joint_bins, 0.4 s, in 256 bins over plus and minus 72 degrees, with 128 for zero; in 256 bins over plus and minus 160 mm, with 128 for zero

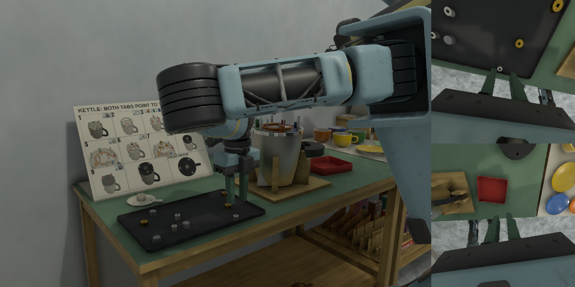R joints 130 69 -80 122 -74 106 -125, 393 -329 297, -1 0 -100, 1 -100 0, 16. L joints 107 64 -100 129 75 -79 58, 375 273 63, -1 0 -100, -15 -99 0, 29. Torso joints 404. Base. Camera -159 874 395, 69 -68 -23, -70 -71 0

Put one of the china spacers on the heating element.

128 128 128 128 128 128 128 37 122 128 126 124 121 134 126 67 128 128 128 128
